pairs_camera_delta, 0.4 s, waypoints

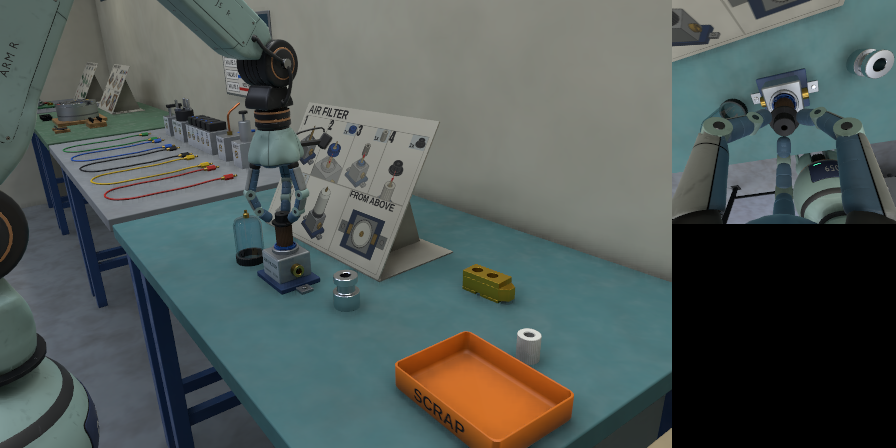R -96 -22 947, 6 93 35, -16 36 -92, 34, tips 0 -25 146, 22 12 146, -22 12 147. Base. Camera 439, -6 -93 -35

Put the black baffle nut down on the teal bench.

position x=+0 y=-1 z=+0 rotation rx=-0.4 ry=-6.2 rz=-2.4 grip=-25 thumb thumb_x=+0 thumb_y=+9 thumb_z=+0 index index_x=-7 index_y=-3 index_z=+0 middle middle_x=+7 middle_y=-3 middle_z=+0 | base forward=+0 left=+0 turn_left=+0.0
